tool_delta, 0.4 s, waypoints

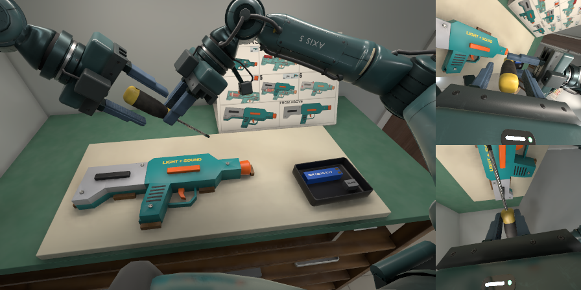R -95 233 341, -67 71 -23, 34 1 -94, 26. L -124 208 328, 67 70 24, 66 -71 23, 62. Base. Head -19 43. Camera 460, 0 68 73, 100 0 0

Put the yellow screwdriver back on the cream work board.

R501498501501502507474 L514487410511501497500 B500500500
